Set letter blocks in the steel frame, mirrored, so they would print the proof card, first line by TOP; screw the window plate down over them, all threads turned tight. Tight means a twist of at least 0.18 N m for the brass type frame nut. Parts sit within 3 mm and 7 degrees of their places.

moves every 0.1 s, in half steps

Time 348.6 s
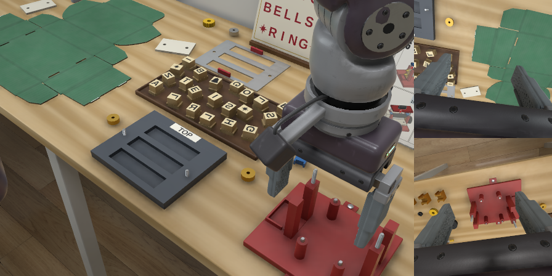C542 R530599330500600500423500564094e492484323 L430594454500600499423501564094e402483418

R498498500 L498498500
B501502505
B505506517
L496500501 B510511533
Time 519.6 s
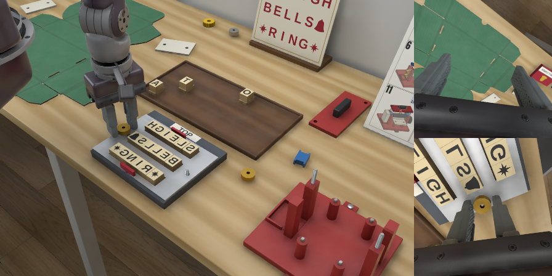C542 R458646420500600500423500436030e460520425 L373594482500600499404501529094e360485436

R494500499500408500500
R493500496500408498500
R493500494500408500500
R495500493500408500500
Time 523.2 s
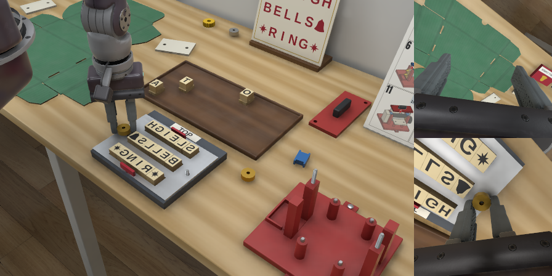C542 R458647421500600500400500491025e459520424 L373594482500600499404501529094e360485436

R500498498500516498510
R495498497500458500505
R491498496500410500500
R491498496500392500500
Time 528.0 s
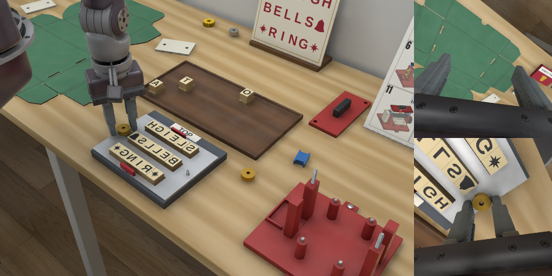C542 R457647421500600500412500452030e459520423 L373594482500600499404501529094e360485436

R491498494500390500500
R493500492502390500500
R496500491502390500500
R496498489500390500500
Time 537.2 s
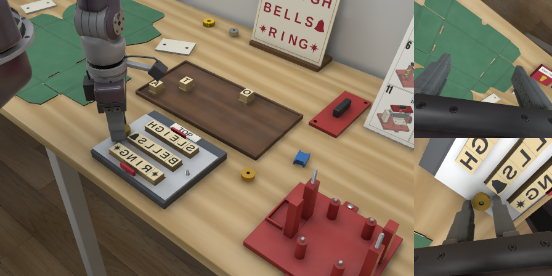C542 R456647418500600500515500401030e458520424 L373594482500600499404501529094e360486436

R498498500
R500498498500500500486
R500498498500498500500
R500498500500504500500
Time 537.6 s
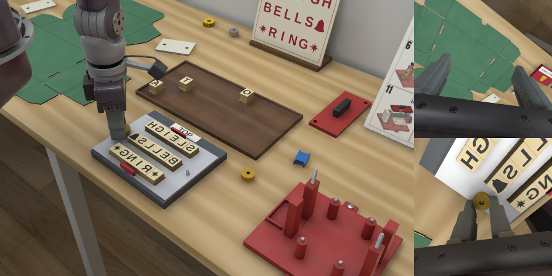C542 R456647418500600500516500401024e458520424 L373594482500600499404501529094e360486436

R499498504500544500500
R501498506500586498500
R502498509500602498504
R503498507500606498500
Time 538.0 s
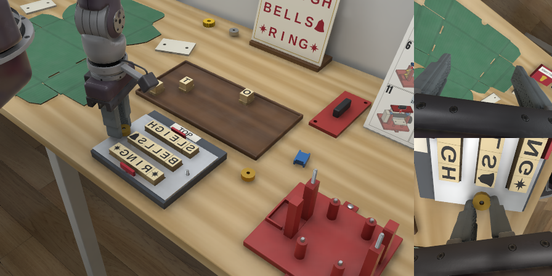C542 R456647420500600500455500411024e458520424 L373594482500600499404501529094e360486436

R505498507500606500500
R505498505500604500500
R507498504500604498500
R508498502500598498500
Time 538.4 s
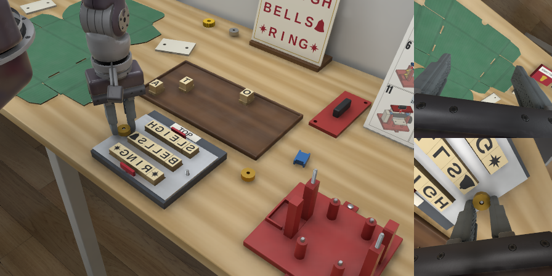C542 R458647421500600500405500470024e459520424 L373594482500600499404501529094e360486436

R504498501500562498500
R500498498500514498510
R497498497500458500507
R493498496500414500500
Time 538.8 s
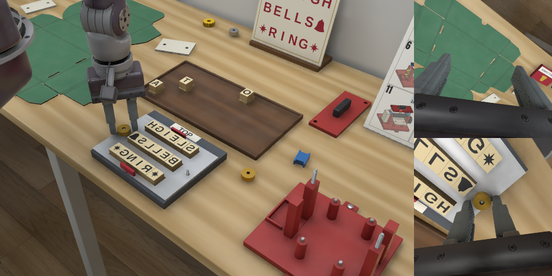C542 R458647421500600500406500465031e459520423 L373594482500600499404501529094e360486436

R491498494500398500500
R492498492500396500500
R493498492502394500500
R496498491502394500500
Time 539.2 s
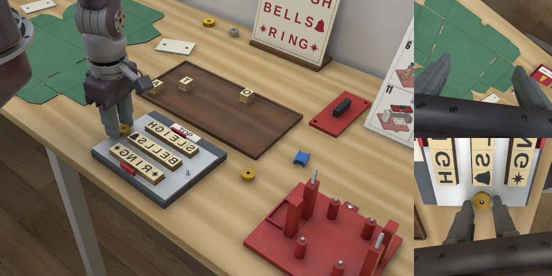C542 R456647420500600500460500408031e458520424 L373594482500600499404501529094e360486436

R498498489500394500500
R498500489500402500486
R497500493500440500500
R500498498500486500500
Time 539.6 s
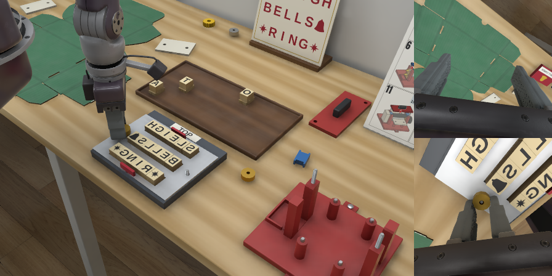C542 R456647418500600500515500401024e458520423 L373594482500600499404501529094e360486436

R499498504500540500500
R501498506500586500500
R502498509500604500504
R503498507500606500500
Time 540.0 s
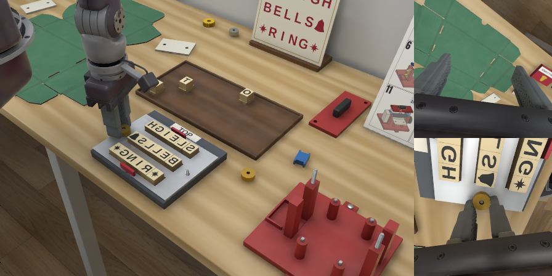C542 R456647420500600500455500411023e458520423 L373594482500600499404501529094e360486436

R505498507500606500500
R507498506500606500500
R507498504498604498500
R508498502498598498500
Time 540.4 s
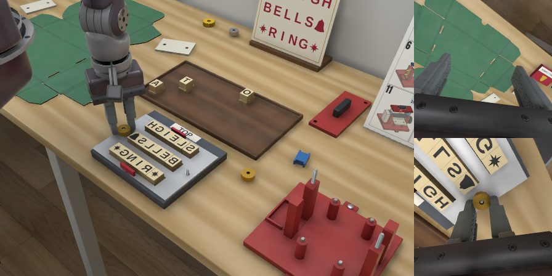C542 R458647421500600500405500470024e459520423 L373594482500600499404501529094e360486436

R504498501500562500500
R500498500502514500510
R497498497502458500507
R493498496500414500500e496502507 Le500504502
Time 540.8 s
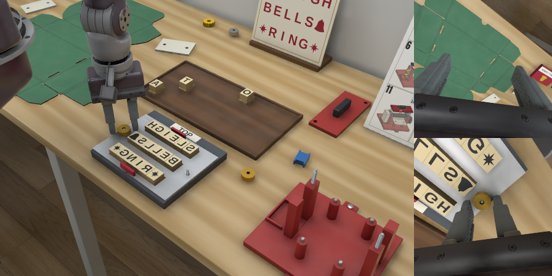C542 R458647421500600500406500465030e459520423 L373594482500600499404501529094e360486436

R491498494500396500500
R492500492500394500500
R494500490500396500500
R496498491500396500500
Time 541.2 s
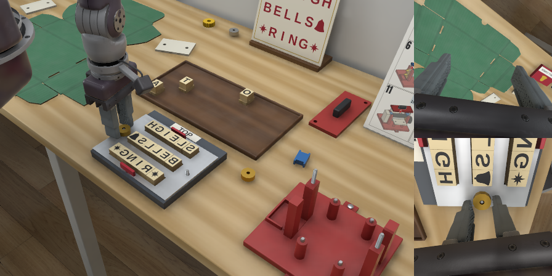C542 R456647420500600500460500408030e458520424 L373594482500600499404501529094e360486435

R496498489500396500500
R498498489502402500486
R499498494502438500500
R500498498500484500500
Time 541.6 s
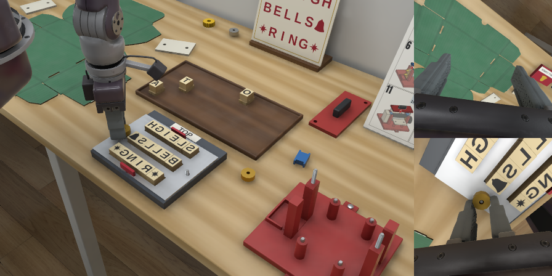C542 R456647418500600500515500401024e458520424 L373594482500600499404501529094e360486435

R501498504500542500500
R501498506500586500500
R502498509500604500504
R505498507500606500500
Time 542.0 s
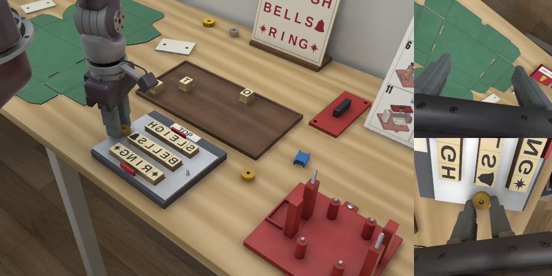C542 R456647420500600500454500411023e458520424 L373594482500600499404501529094e360486435

R505498505500604500500
R507498506498604500500
R507498504498606500500
R508498502500598498500
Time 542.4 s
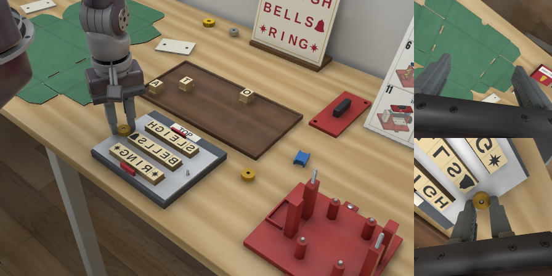C542 R458647421500600500405500470024e459520424 L373594482500600499404501529094e360486435

R504498499500562498500
R500498498500516498510
R497498497500458500507
R493498496500414500500
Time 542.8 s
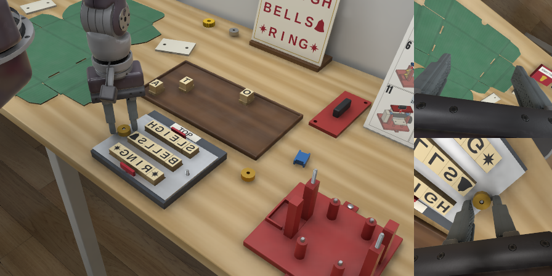C542 R458647421500600500406500465031e459520424 L373594482500600499404501529094e360486435

R491500494500396500500
R492500492500394500500
R493498492500394500500
R496498491502396500500
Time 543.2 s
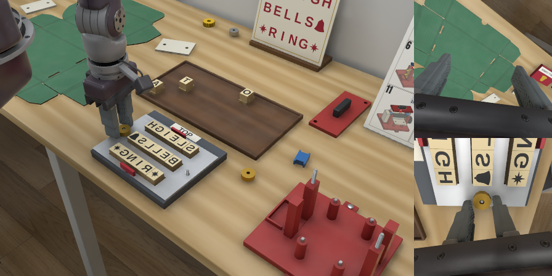C542 R456647420500600500460500408031e458520424 L373594482500600499404501529094e360486435

R498498489502396500500
R498498489500402500500
R499498494500438500500
hold
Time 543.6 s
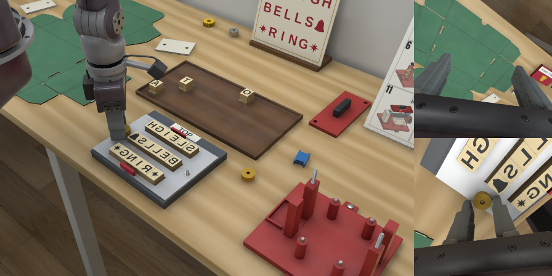C542 R456647419500600500516500401031e458520423 L373594482500600499404501529094e360486435

hold
hold
R499500496500500500486
R499500496500506500500
R500500502498544500500
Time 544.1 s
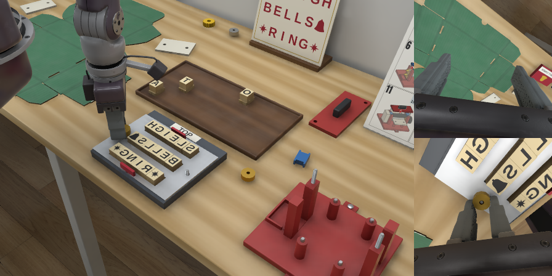C542 R456647419500600500514500401023e458520423 L373594482500600499404501529094e360486435

R501500506498586500500
R501500506500602498500
R503500507500604498500
R505500505500606500504
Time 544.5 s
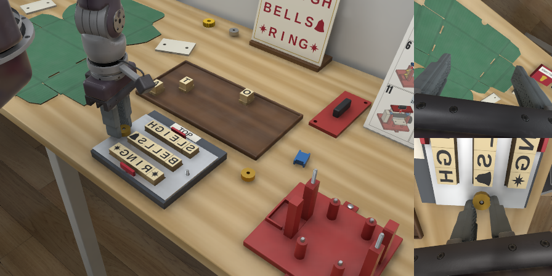C542 R456647420500600500446500416023e458520424 L373594482500600499404501529094e360486435

R505500503500604500500
R508500502500604498500
R506498501498596498500
R504498499498560498500
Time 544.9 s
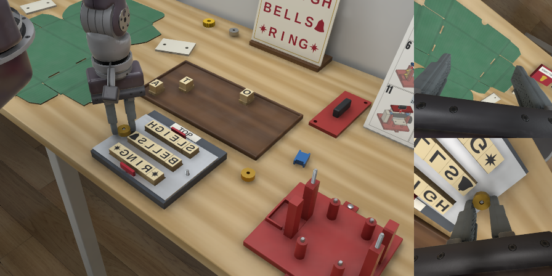C542 R458647421500600500403500478023e459520423 L373594482500600499404501529094e360486435

R500498498500514500510
R495498497500460500507
R493498496500416500500
R493500494502398500500
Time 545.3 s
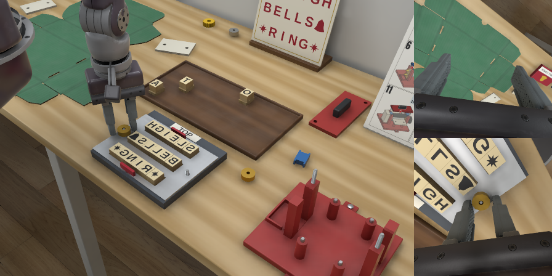C542 R457647421500600499410500456030e458520423 L373594482500600499404501529094e360486435

R493500494502394500500
R493498492500394500500
R494498490500396500500
R496498489500396500500
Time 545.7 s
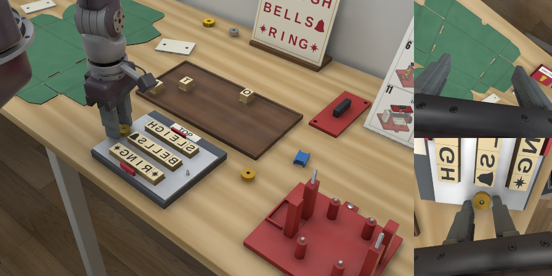C542 R456647420500600500469500405030e457520423 L373594482500600499404501529094e360486435

R498498489500404502486
R499500494500440502500
R501500496500484500500
R502500502500540498500
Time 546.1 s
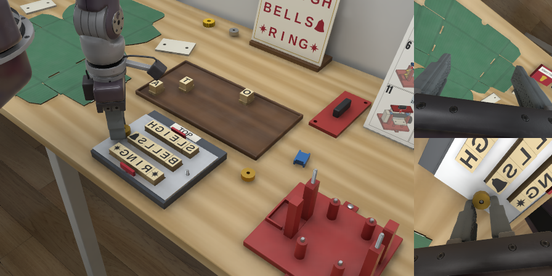C542 R456647418500600499514499401024e458520423 L373594482500600499404501529094e360486435

R501500506500586498500
R503500507500604498504
R505500507500604500500e505500507 Le500502500
R505500505500604498500
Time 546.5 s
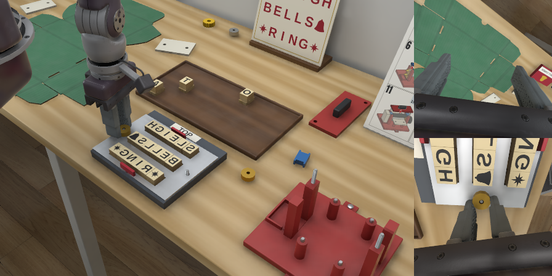C542 R456647420500600499446499416024e458520424 L373594482500600499404501529094e360486435

R507500504500604498500
R508500502500604498500
R508498500500598498500
R505498497500562498500
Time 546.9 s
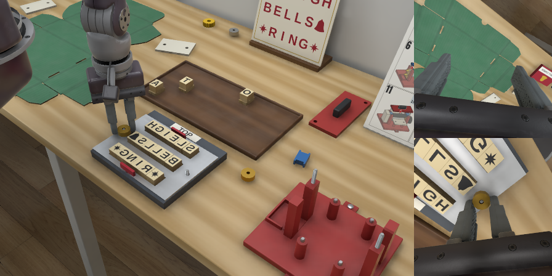C542 R458647422499600500402499478024e459520424 L373594482500600499404501529094e360486435

R501498496500514498510
R495498495500458500507
R493498496500414500500
R493500494500398500500
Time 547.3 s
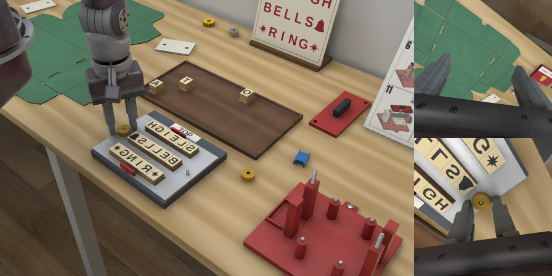C542 R457647421500600500410500456031e459520424 L373594482500600499404501529094e360486435

R493500492500396500500
R493498492500396500500
R494498490500394500500
R496498489502396500500
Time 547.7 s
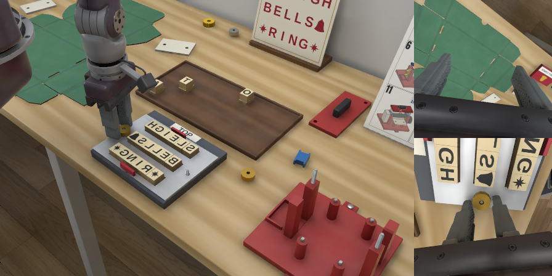C542 R456647420500600499469499405031e457520424 L373594482500600499404501529094e360486435

R498498491502402502486
R499498494500438500500
R501500496500486500500
R502500502500542500500
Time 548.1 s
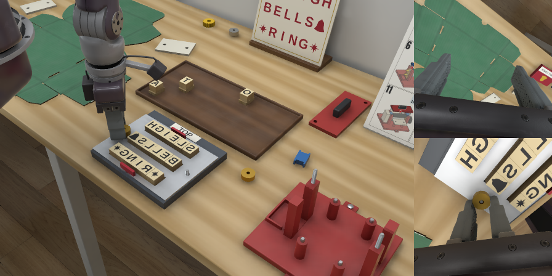C542 R456647418500600500514500401024e458520423 L373594482500600499404501529094e360486435

R501500506500586500500
R503500507500604498500
R505500507498606498504
R505500505500604500500
